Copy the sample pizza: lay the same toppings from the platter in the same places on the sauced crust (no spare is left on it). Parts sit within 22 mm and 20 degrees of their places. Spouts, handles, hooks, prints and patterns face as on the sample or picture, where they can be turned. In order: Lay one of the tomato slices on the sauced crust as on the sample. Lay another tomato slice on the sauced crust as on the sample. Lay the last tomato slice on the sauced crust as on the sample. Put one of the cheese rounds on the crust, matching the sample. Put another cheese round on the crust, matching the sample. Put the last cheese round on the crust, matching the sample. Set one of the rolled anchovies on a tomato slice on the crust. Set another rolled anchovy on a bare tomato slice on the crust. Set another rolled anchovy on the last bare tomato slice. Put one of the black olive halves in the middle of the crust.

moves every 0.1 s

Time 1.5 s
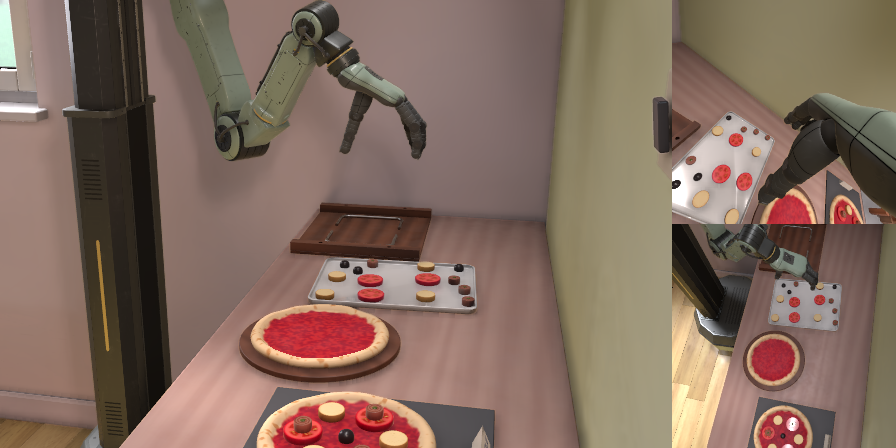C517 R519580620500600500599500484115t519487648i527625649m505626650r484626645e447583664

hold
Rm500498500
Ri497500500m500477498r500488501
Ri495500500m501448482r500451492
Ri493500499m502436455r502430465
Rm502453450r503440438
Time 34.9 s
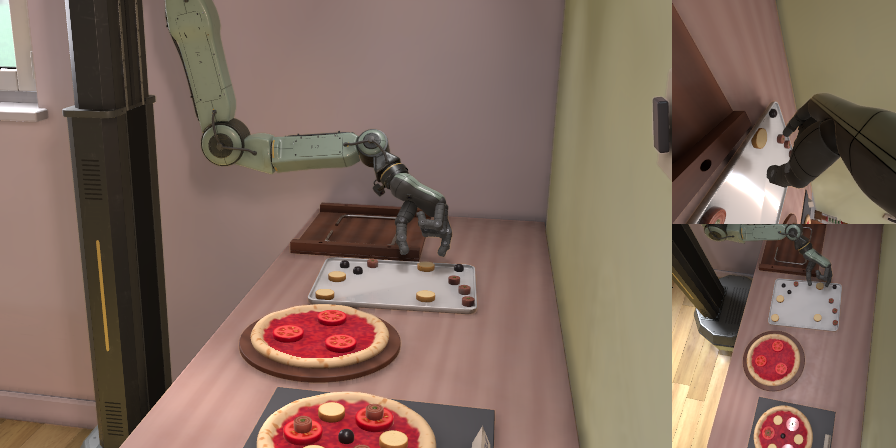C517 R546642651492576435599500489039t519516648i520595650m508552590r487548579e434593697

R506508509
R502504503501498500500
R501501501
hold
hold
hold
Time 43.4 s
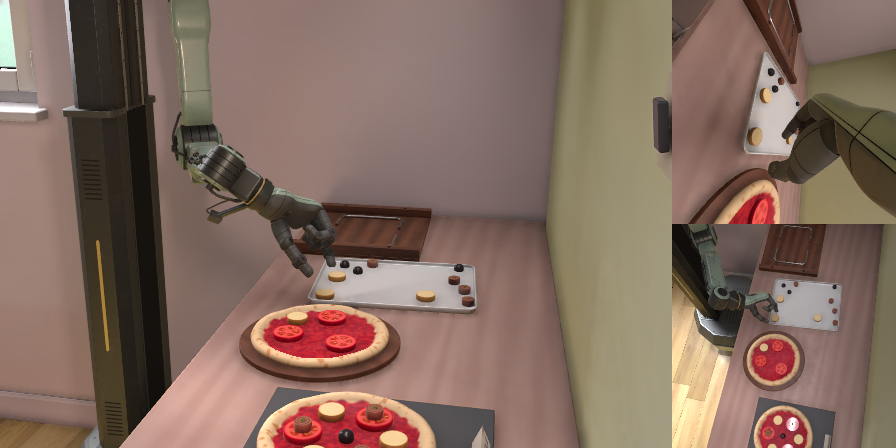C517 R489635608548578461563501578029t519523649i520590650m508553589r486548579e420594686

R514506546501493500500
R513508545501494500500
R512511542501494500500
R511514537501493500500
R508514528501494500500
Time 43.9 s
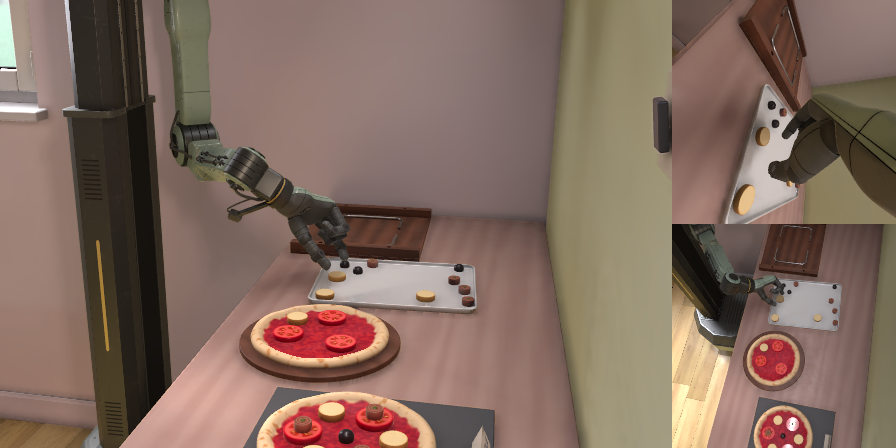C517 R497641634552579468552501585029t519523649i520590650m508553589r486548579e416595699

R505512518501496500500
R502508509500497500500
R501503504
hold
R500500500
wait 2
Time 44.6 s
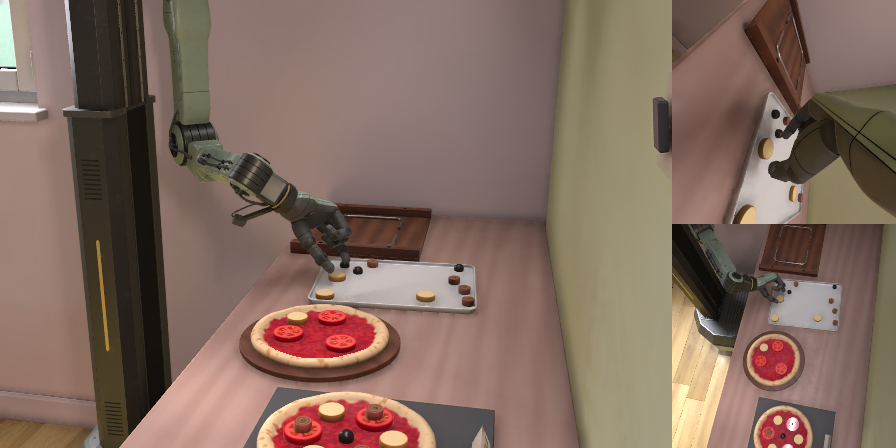C517 R498644638553579470549501587029t519523649i520590650m508553589r486548579e414595701

R500505499
R499510499
R499511500
R500510500
R500508500
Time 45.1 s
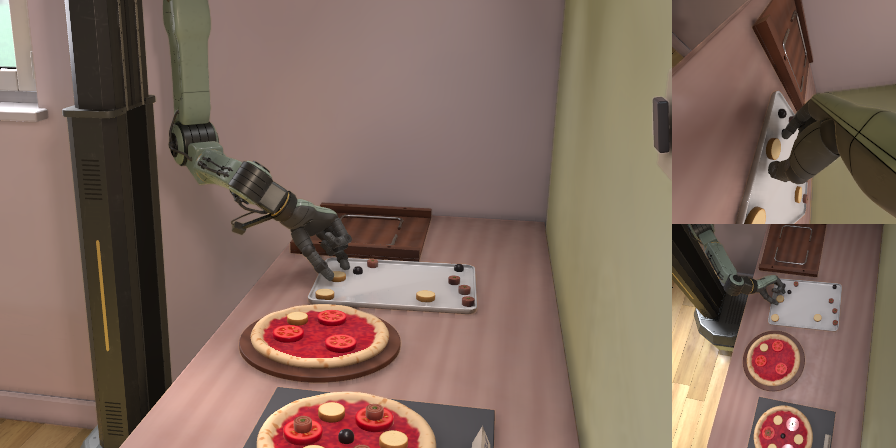C517 R498648638553579470549500587029t519523649i520590650m508553589r486548579e415595701

R500505500
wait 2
R500500500
hold
Rt500503500i500498500
Rt500506500i500494500
hold
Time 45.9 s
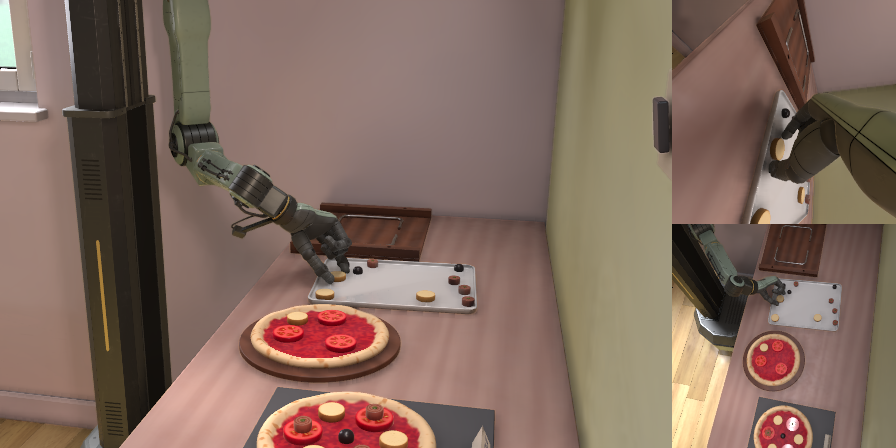C517 R498650637553579470549501587026t519525649i520588650m508553589r486548579e415595701

Rt500506500i500494500
Rt500505500i501494500
Rt500506500i501494500
Rt500503499i500496499r500500499
Ri500497499m500500498r500501498
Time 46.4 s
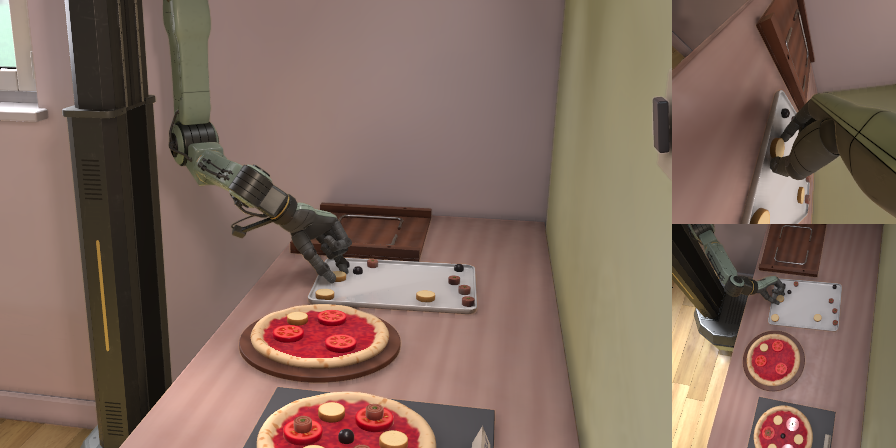C517 R498650637553579470549500587019t519530649i520582650m508553589r486548579e415595701

R500500500m500500497r500501497
R500495500
R500490499
R500484497500502500500
R501479492500504500500
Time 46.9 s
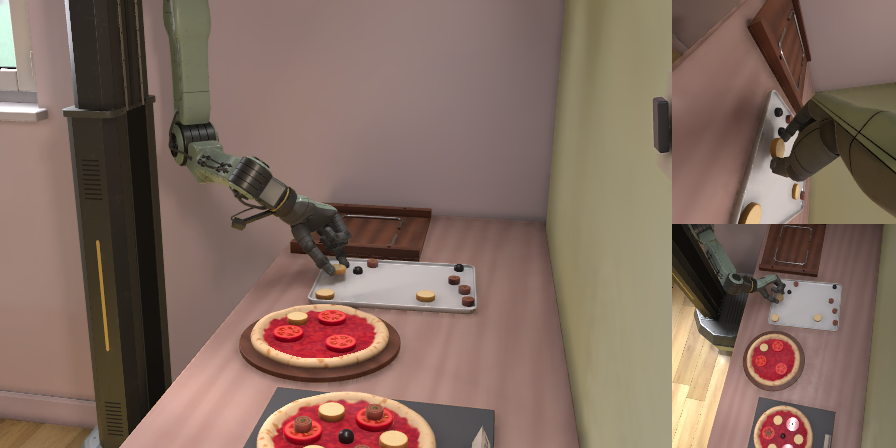C517 R498645636552579469551500586019t519530649i520582650m508553586r486549576e415595701

R503478480500506500500m500500499r500500499
R504480467500509500500
R505484456501510500500
R506489449500509500500
R506493446500509500500
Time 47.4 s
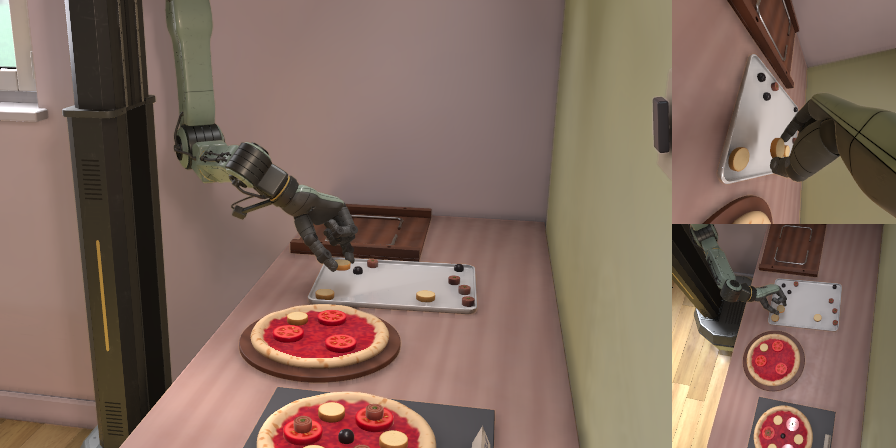C517 R500636614547580461564500577019t519530649i520582650m509553585r486549576e420594690

R505495446500510500500
R506498447499510500500
R506501447499510500500
R506503447499510500500
R506504448499510500500
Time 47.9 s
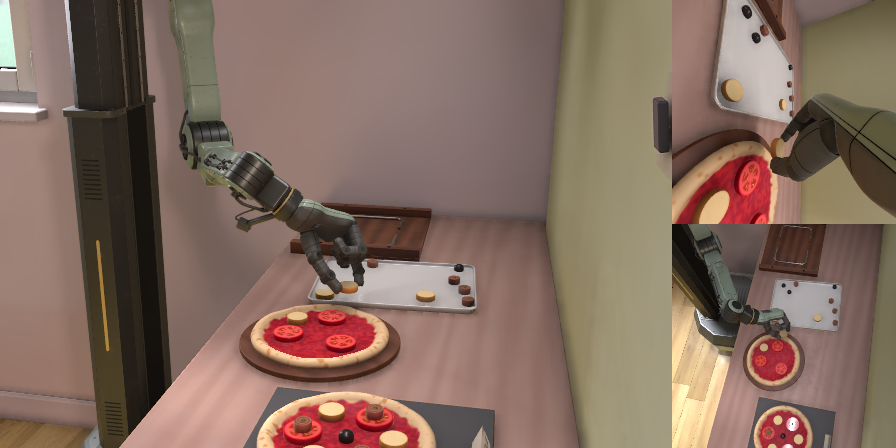C517 R503636584539580453577500563019t519530649i520582650m509553585r486549575e428589669

R505505452499509500500
R504506458499509500500
R503507468499508500500
R503506479499507500500
R502504490
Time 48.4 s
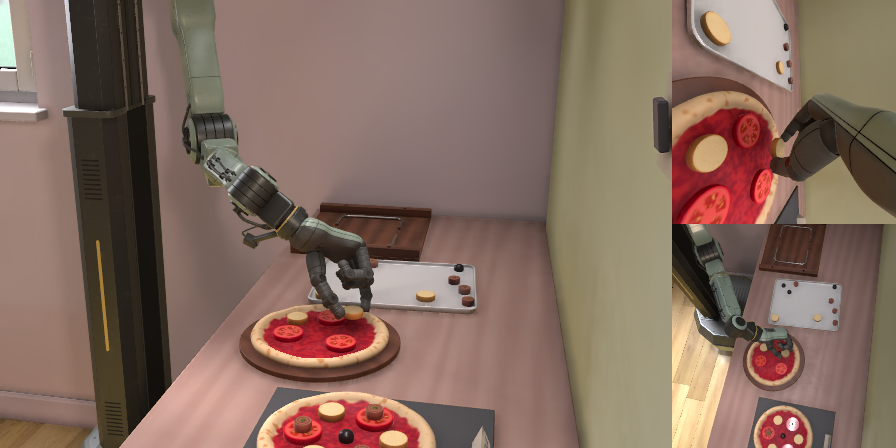C517 R505639565531579448586500552019t519530649i520582650m509553585r486549575e432583655

R501502497
R500501500500501500500
R500500500
hold
hold
R500505501
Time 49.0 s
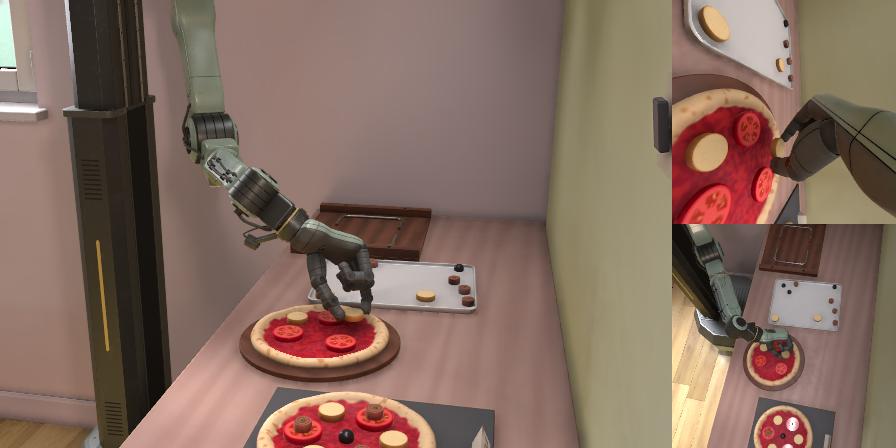C517 R505640564531579448586500551019t519530649i520582650m509553585r486549575e432583655

R500510501
R500511500
R500510500
R500508500
R500505500t501502499
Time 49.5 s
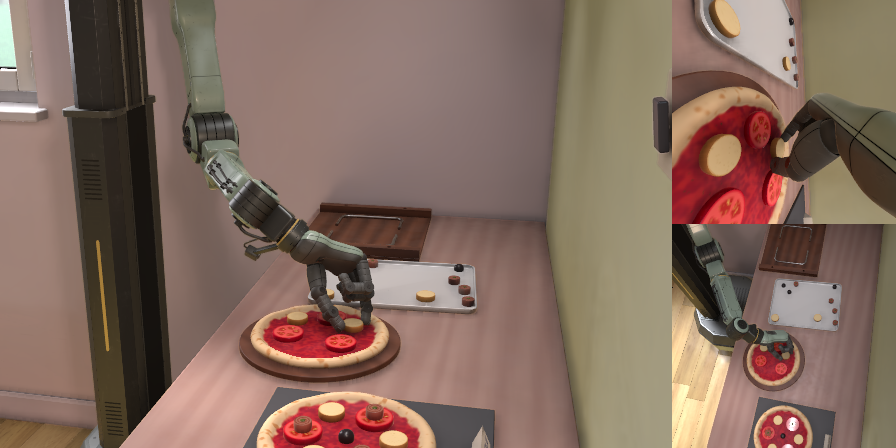C517 R505645565531579448586500551019t519530649i520582650m509553585r486549575e433583654

R500502500
hold
hold
R500500501i500498500
Rt500501500i500499500
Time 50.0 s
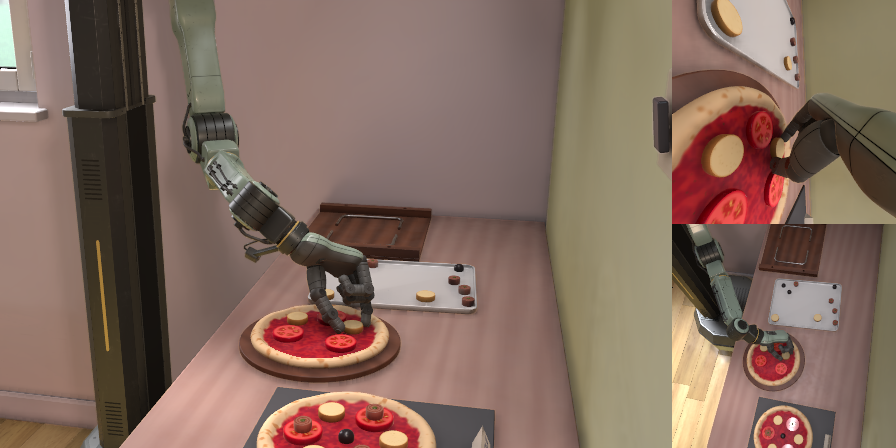C517 R505646565531579448586500551019t520530648i520582650m509553585r486549575e433583654

Rt500499500i500501500
R500499500
R500498500t500499500i500501500
R500497500t500499500i500501500
R500496500t500497500i499503500
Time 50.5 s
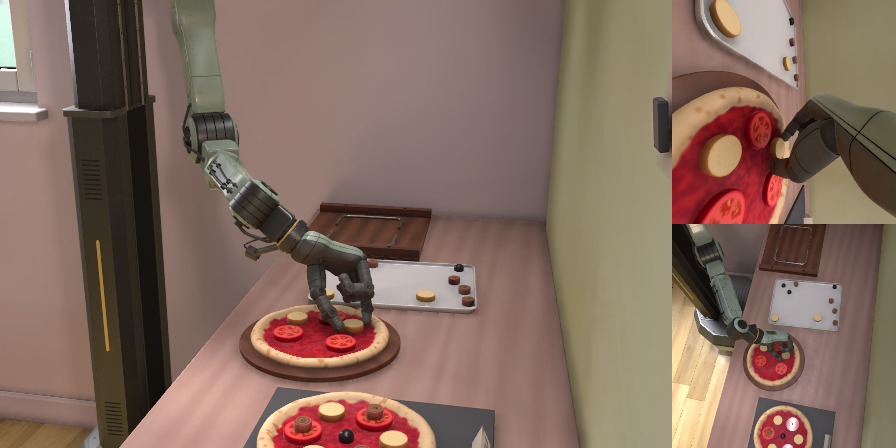C517 R505645565531579448586500551021t520528648i520584650m509553585r486549575e433583655

R500495500t500494500i499506500m500500501r500500501
R502490503499501500500m500500502r500500503
R505486507499502500500t500497500m499500503r500499503
R513485516499503500500r500499503
R521486526499505499500m500500502
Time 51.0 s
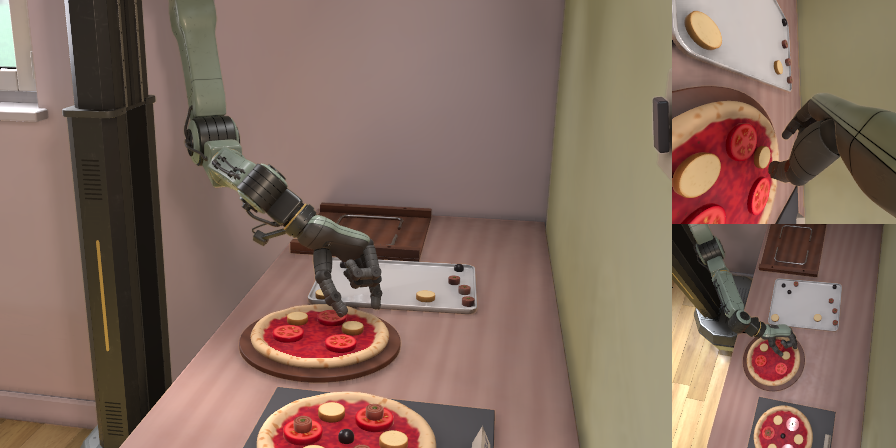C517 R509638570529579445588501547029t519523648i519590650m508553588r487548579e433585659

R529489535499506499500r500500501
R533493540499506499500m500500501
R534497542498505499500
R534500542498505499500
R534504542499505499500
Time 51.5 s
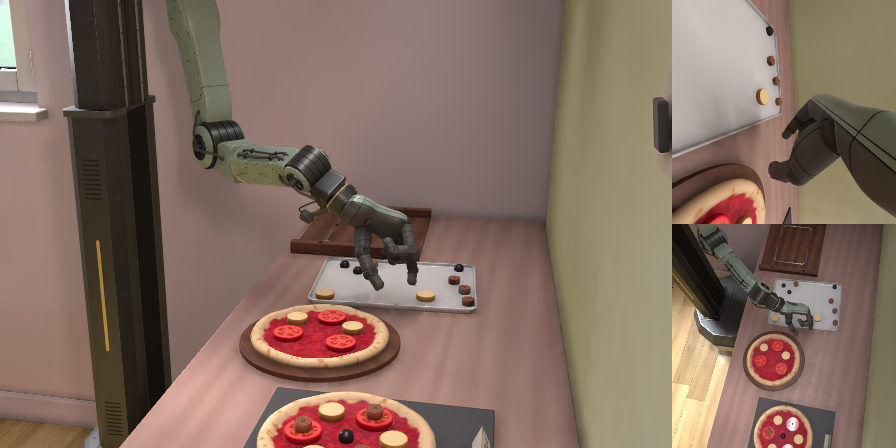C517 R527636592523577441593501537029t519523648i519590650m508553589r486548580e433591676

R533508542499505499500
R530512539499505499500
R527514534499505499500
R521514525499504499500
R514512517499503499500
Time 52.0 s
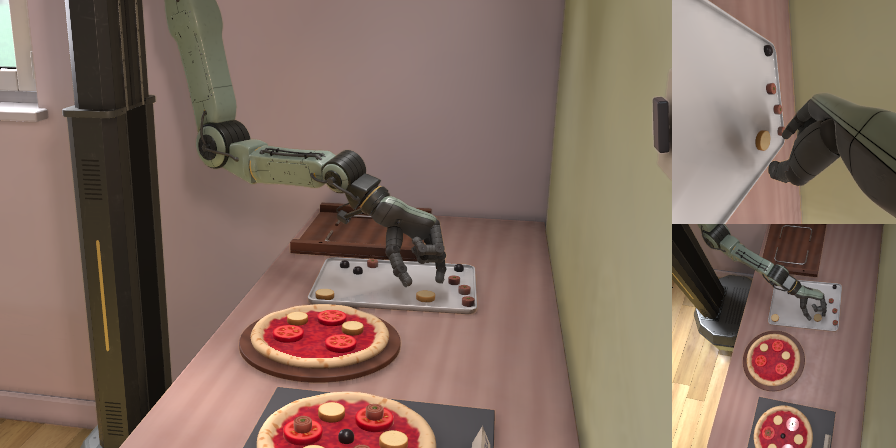C517 R541642609518576437596501528029t519523648i519590650m508553589r486548580e434592685

R507508509
R502504504
R500501501
hold
hold
R500505500
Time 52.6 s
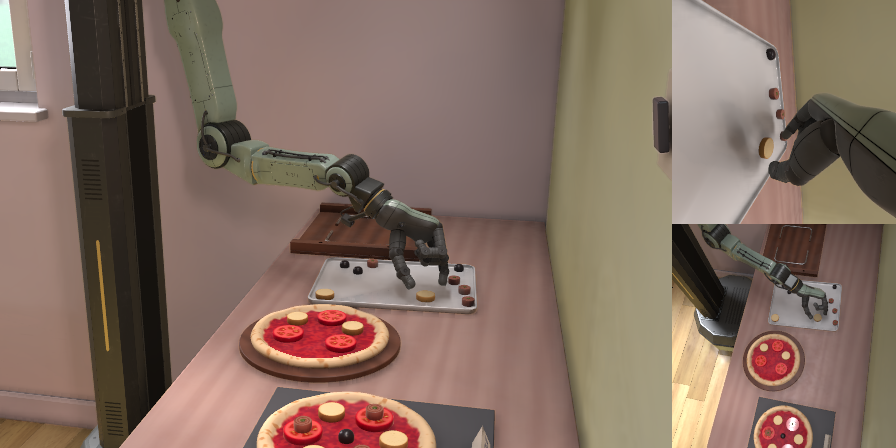C517 R542645612518575437596500527029t519523648i519590650m508553589r486548580e434592686

R500510501
R500511501
R500510500
R500508500
R500505500
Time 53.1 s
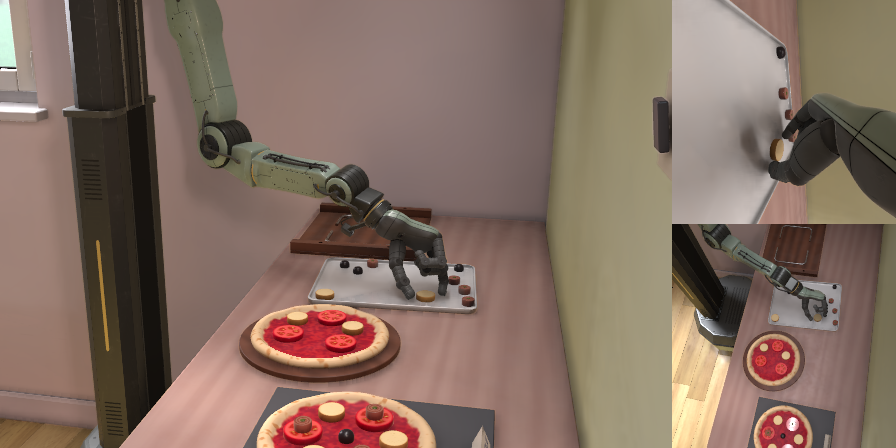C517 R542650612518575437596500527029t519523648i519590650m508553589r486548580e435592685

R500502500
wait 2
Rt500503501i501495500
Rt500504501i501493500
Rt500504500
Rt500505500i500493500
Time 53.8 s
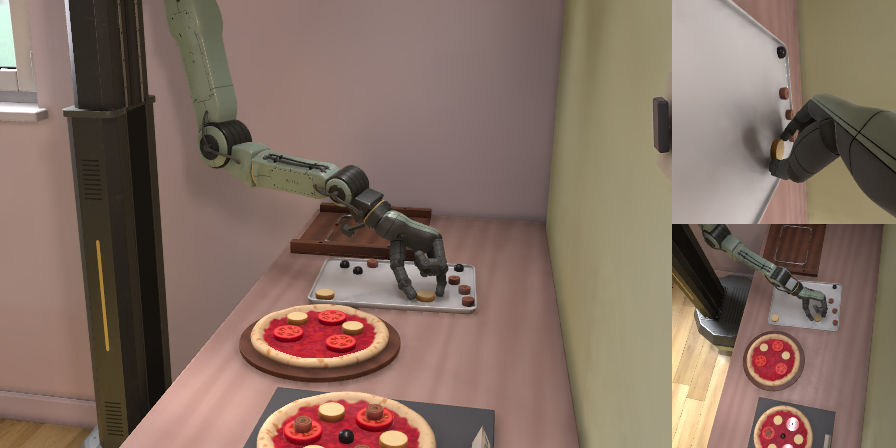C517 R543650612518575437596500527023t519527649i520584650m508553589r486548580e435592685

Rt500505500i500493500
Rt500504500i501493500
Rt501502499i501495499
Rm500500498r500500498
R499498500t500502499m500500497r500501497
R499493500i500497499m500500497
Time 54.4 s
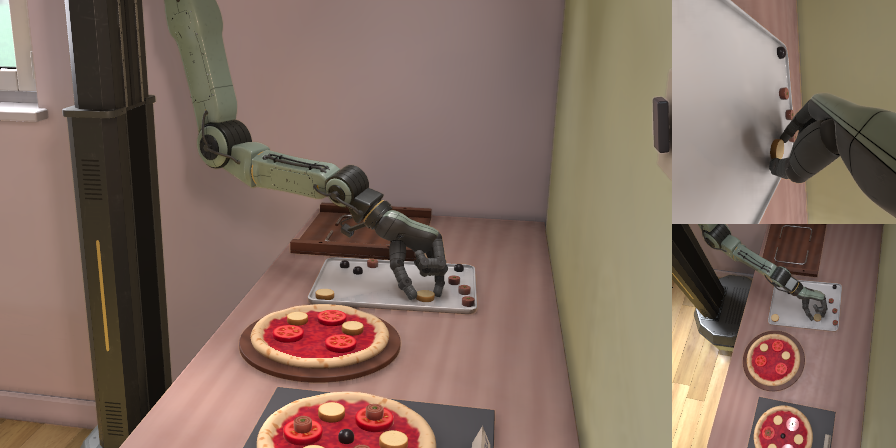C517 R542650612518575437596500527020t520527649i520580650m508553587r486548578e435592686

R499486498500501500500
R498481496500503500500
R493479491500505500500
R485478482500507500500m500500499r500500499
R478481474500508500500
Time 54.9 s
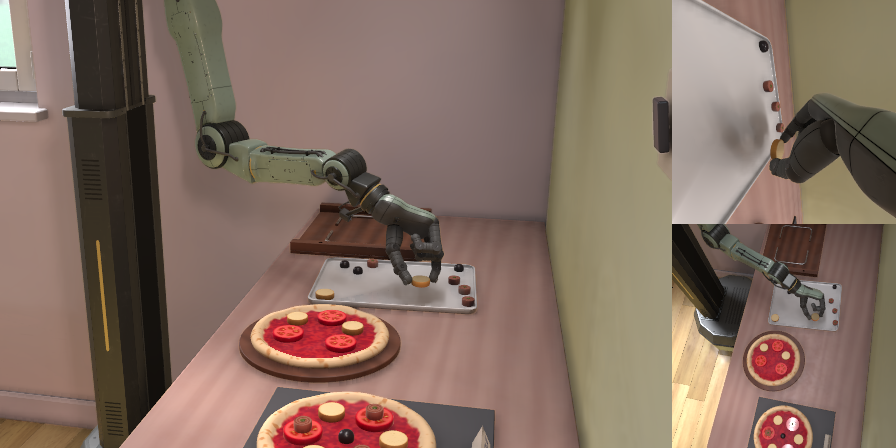C517 R538640607513575436598500520020t519528649i520580650m508553586r486549577e433592686

R473486468500509500500
R470491465499509501500
R470494464499509501500
R470497464500509500500
R469499464500509500500
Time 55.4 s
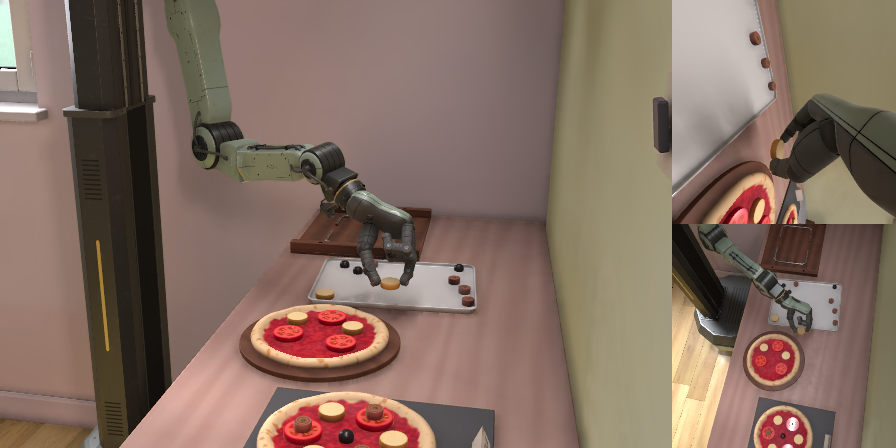C517 R522635588503576435600500504020t519528649i520580650m508553585r486549576e431592683

R469500464499509501500
R470499464499509501500
R470499464500509500500
R469501464500509500500
R469503464499509500500
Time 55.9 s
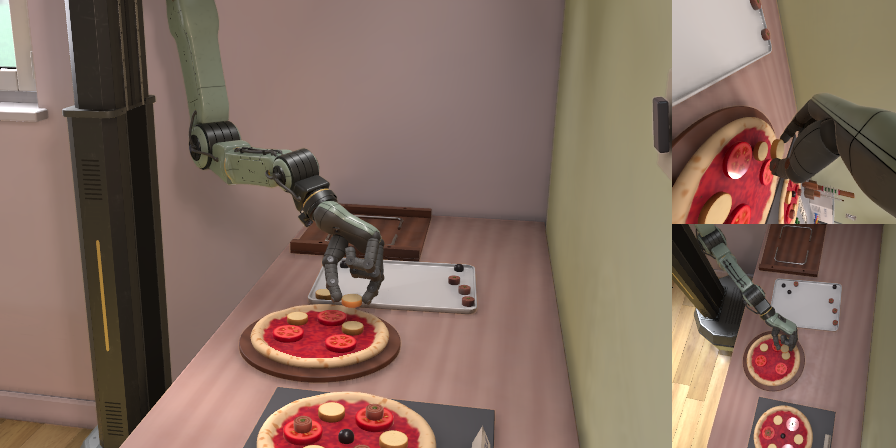C517 R506635570493576435599500489020t519528649i520580650m508553585r486549576e431591676

R470503463499509500500
R471505465500509501500
R474506469500508501500
R479507475499508500500
R485506482499507500500
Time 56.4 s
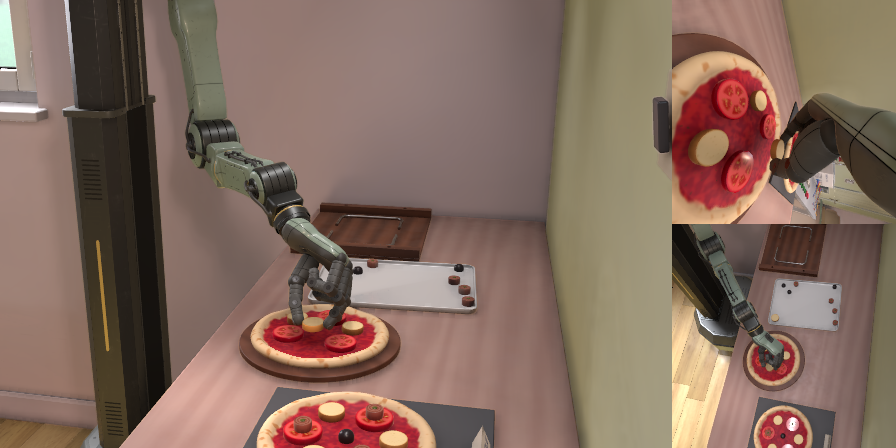C517 R490638550482576437596500473020t519528649i520580650m508553585r486549576e431588667

R491504490500504500500
R496502495500502501500
hold
hold
hold
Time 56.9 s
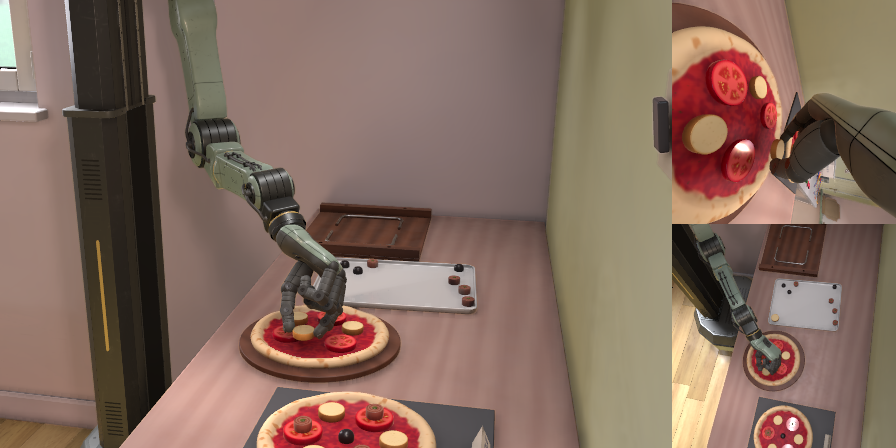C517 R486640546478575438594501467020t519528649i520580650m508553585r486549576e432588665

R500505501
R500510501
R500512500
R500511500
R500508500
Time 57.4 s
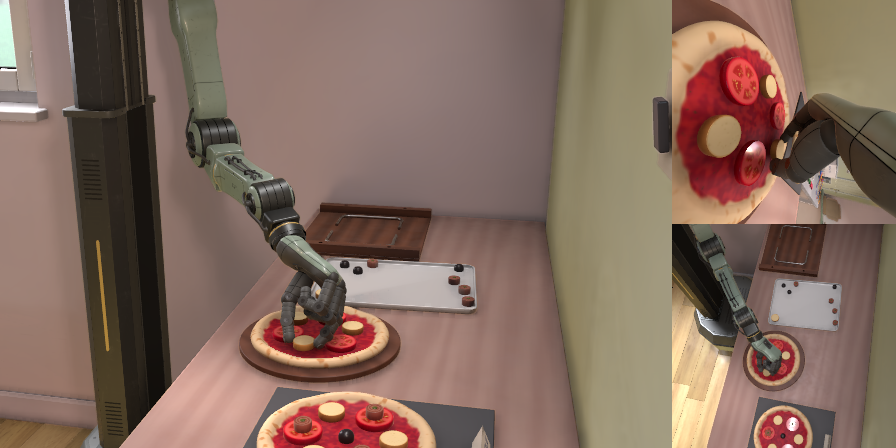C517 R486645546478575438594501467020t519528649i520580650m508553585r486549576e432587665

R500505500
R500502500
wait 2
R500500501t500501500i500499500
Rt500501500i500499500
Rt500499500i500501500
R500499500t500499500
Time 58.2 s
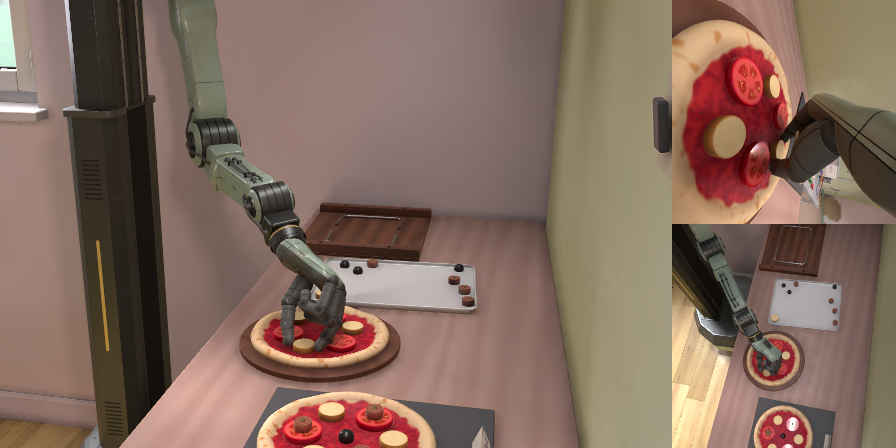C517 R486646546478575438594501467021t519527649i520581650m508553585r486549576e432587665

R500498500t500498500i500501500
R500497500i500502500
R500496500t500496500i499505500
R500494500i499505500m500500501r500500501
R501490503t500498500i499505500m500500502r500500502
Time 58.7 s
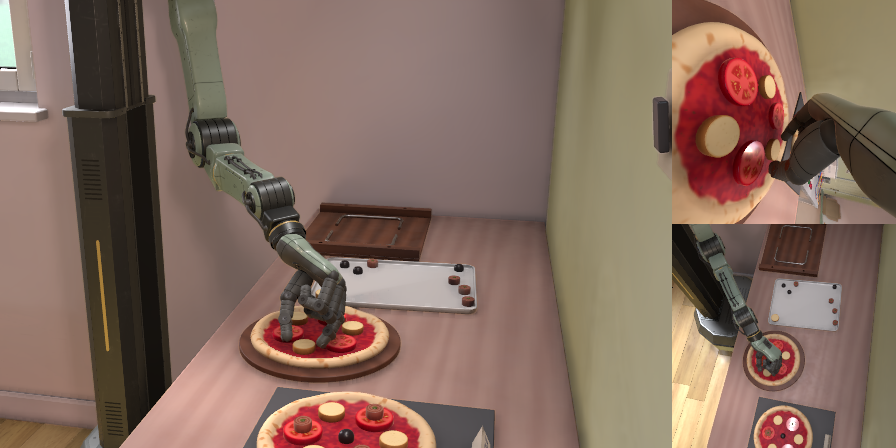C517 R486644546478575438594501467027t519523649i520585650m508553585r486549576e432587665

R502486508500499500500t500501500m500500503r500499503
R505485519500498499500
R509486531501497499500m500500502r500500502
R512488542501497500500r500500501
R514491547501497501500
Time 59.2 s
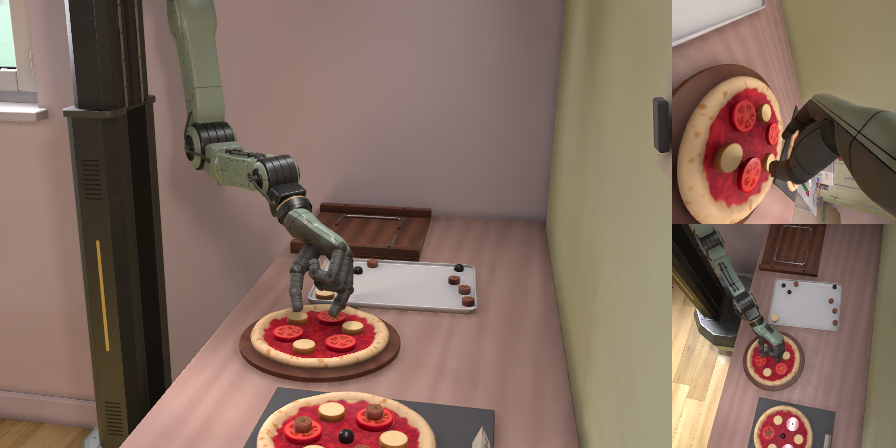C517 R491636563481576438596500471027t519524649i519589650m508553589r486548579e429591676

R515495550501497500500m500500501
R515498550501497500500
R514500550501497500500
R515500549501497500500
R515500549501497500500
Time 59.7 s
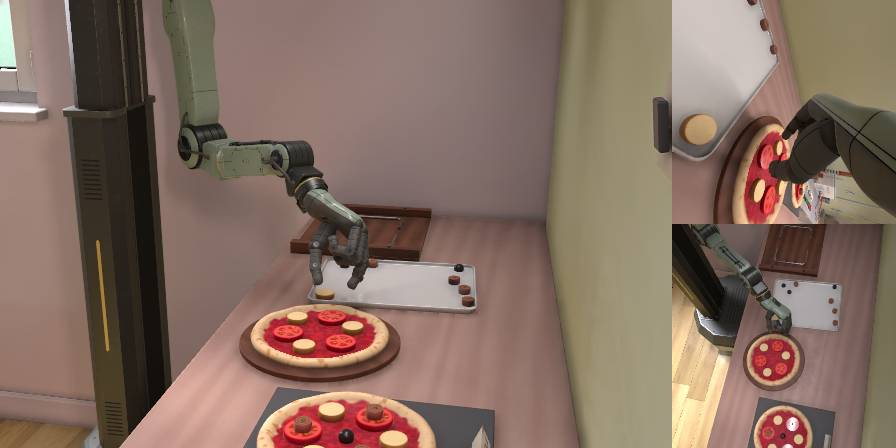C517 R499635590485577438597501477027t519524649i519589650m508552589r487548580e421594692

R515500550501497500500
R514501550501497500500
R514501549501497499500
R515500550501497499500
R515501550501497500500
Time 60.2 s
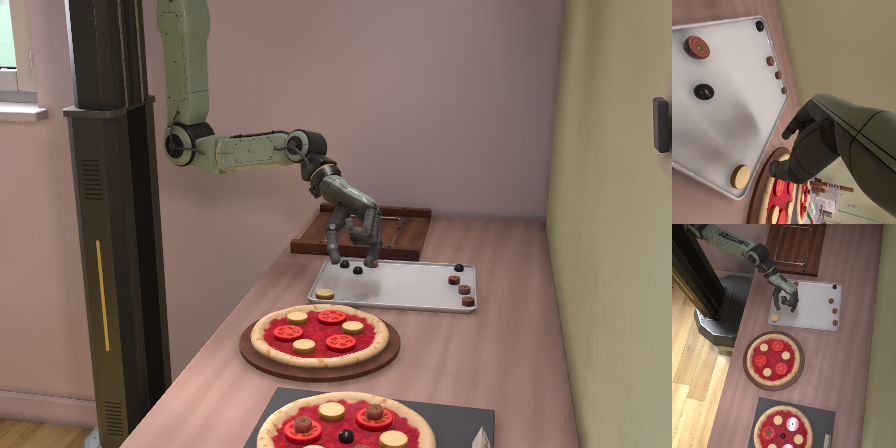C517 R507635618489577438598500482027t519524649i519589650m508552589r487548580e412595702

R515502549502496500500
R515503549502496500500
R514507549501497500500
R515509549501497499500
R514512546502497500500
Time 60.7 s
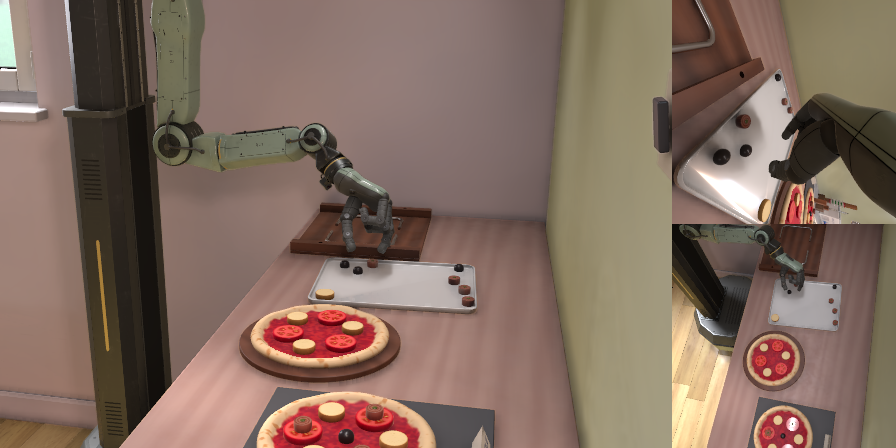C517 R515638646493578438599500488027t519524649i519589650m508552589r487548580e406594702

R512514540502497500500
R509514530502497500500
R506512520
R503507510501499500500
R501504504
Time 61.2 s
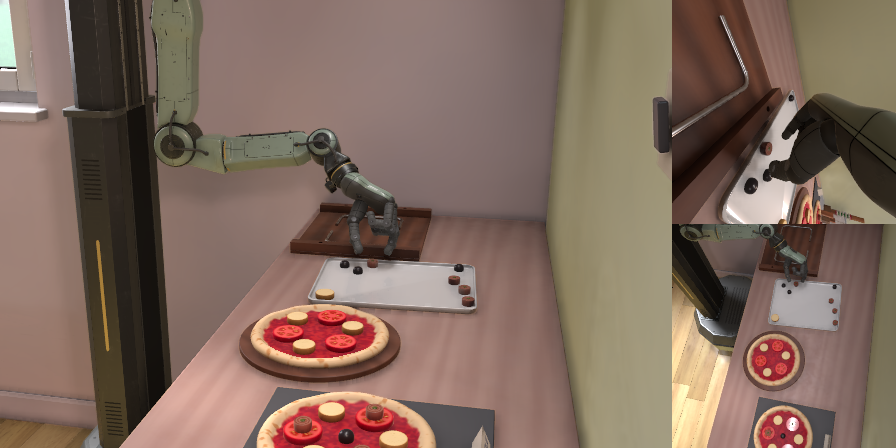C517 R518644658494579439600501492027t519524649i519589650m508552589r487548580e406594700

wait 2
R500500500
hold
R500501500500499500500t500502500i500497500
R500504499t500505500i500495500
R500507498t501508499i501491498m500500499r500500499
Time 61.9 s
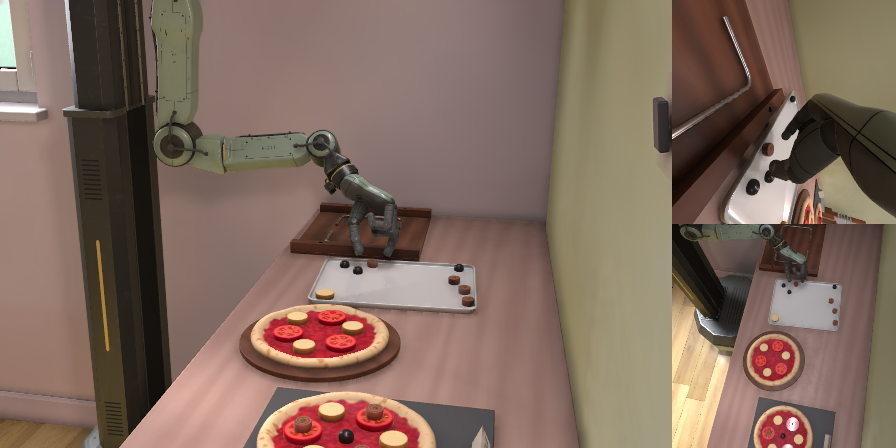C517 R519645658495579439600501493024t519526649i519586650m508552589r487548580e406594700

R500508498t500501500i500497500m499500500r500500501
R500508498t500499500i500499500r500500501
R500508499t500507499i501491499m500500499r500500499
R500506499t500501500i500501500m500500501r500500499
R500505500i500502500
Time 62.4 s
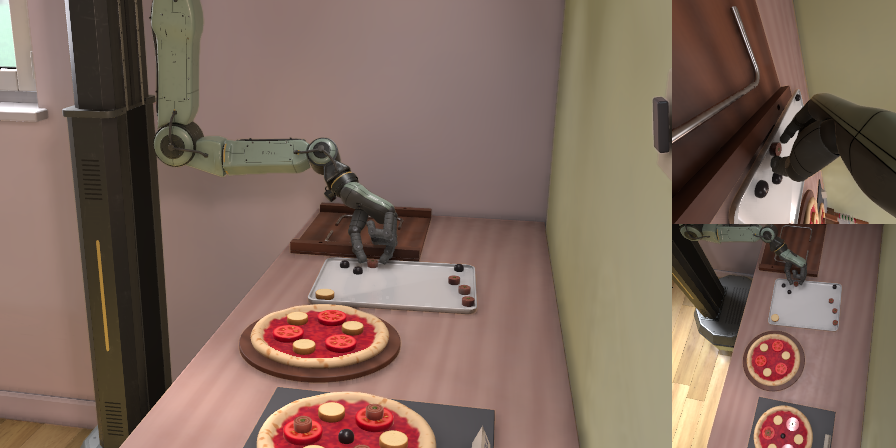C517 R519649657495579439600501493013t520533648i521578649m508552589r487548579e406594700

R500504500r500500501
hold
hold
Rt500501500i500499500
Rt500505500i500496500
hold
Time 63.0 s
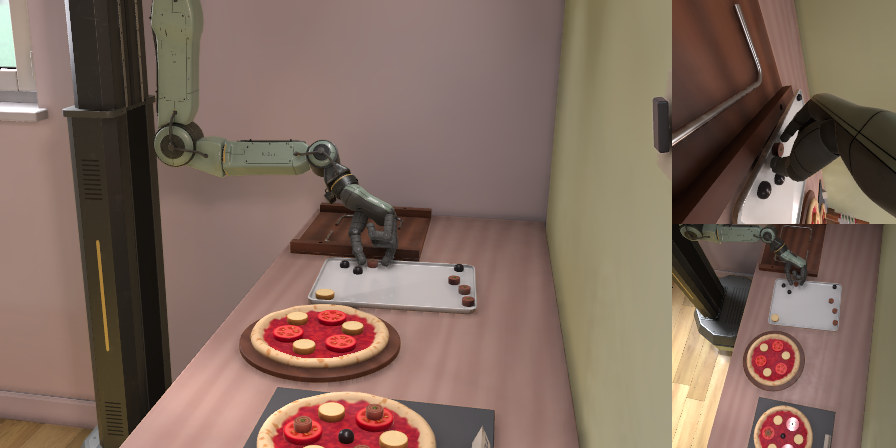C517 R519650657495579439600501493015t520532648i520581650m508552590r487548580e406594700

Ri500496500
Rt500503500i500496500
Rt500503500i501495500
Rt500503500i501495500
Rt500499500i500499500
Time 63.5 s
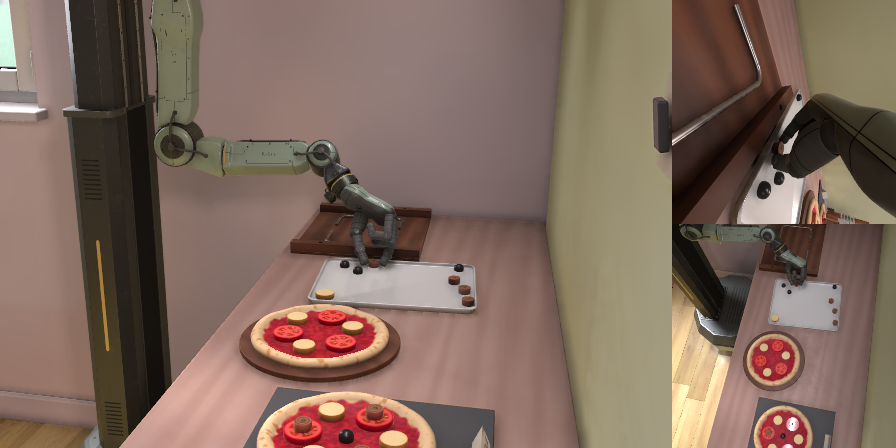C517 R519650657495579439600500493010t520536649i521577651m508552590r487548580e406594700

R500500500t500501500i500497499m500500498r500500498
R500495500m500500497r500500497
R500489499t500504499i500497499m500500497
R499483497m500500497r500501498
R498479492r500501498
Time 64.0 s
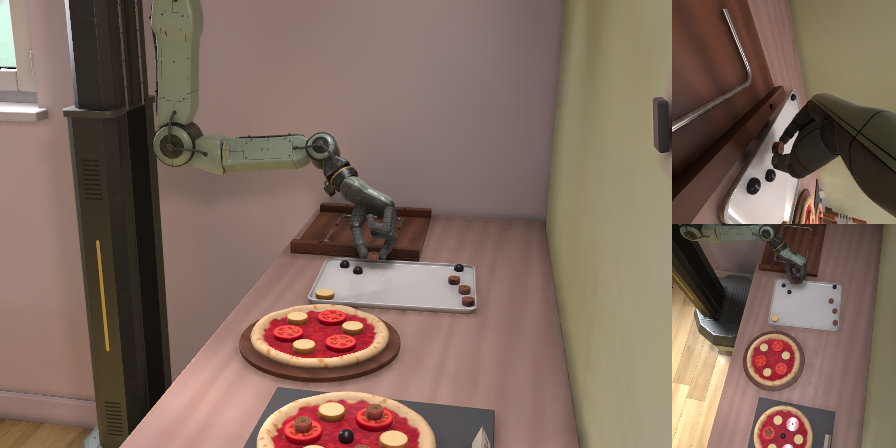C517 R518644656495579439600501493009t520536648i521576650m508553586r486549577e405594700

R495478480t500502500m500500498
R492479468
R488483458
R487488451
R487492448
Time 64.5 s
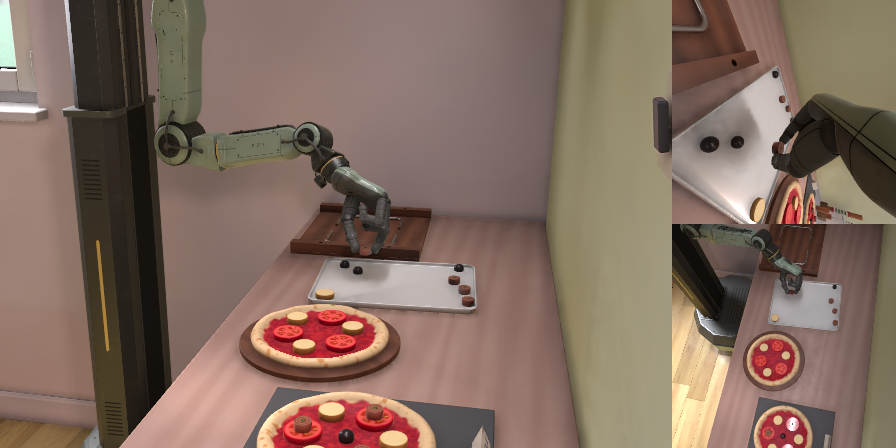C517 R513635635495580440600501493009t520536649i521576650m508553585r486549575e406594703

R486495448
R486498449
R486499449
R486500449
R486501449
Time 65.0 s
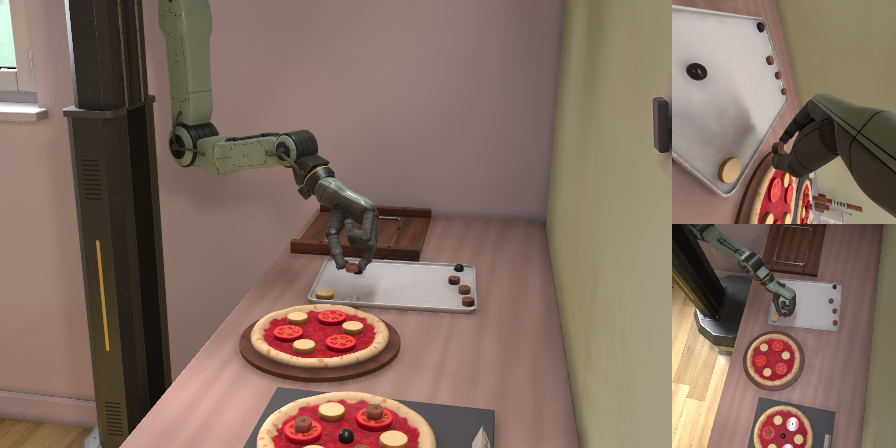C517 R506634609495580440600501493009t520536649i521576650m508553585r486549575e415595700

R486502449
R486502450
R487503453
R489504459
R492504469t501503499i500498500
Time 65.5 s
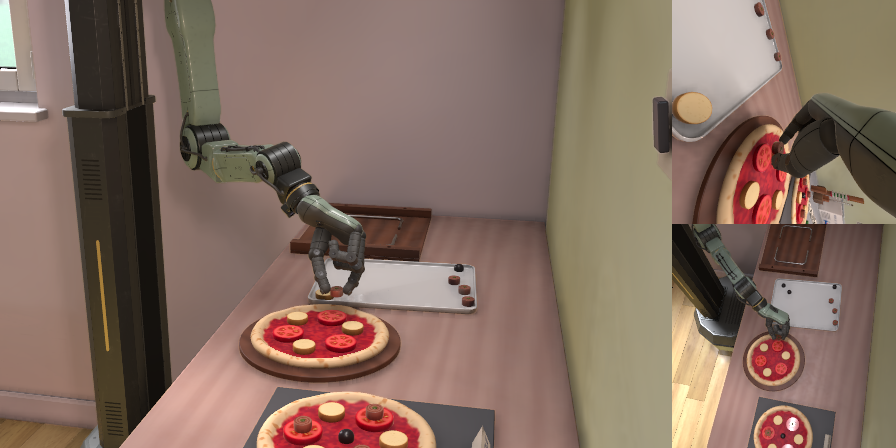C517 R498636580495580440600500493009t520536649i521576650m508553585r486549575e424594687

R494503480
R497502490
R499501497
hold
R500500500
hold
R500500500
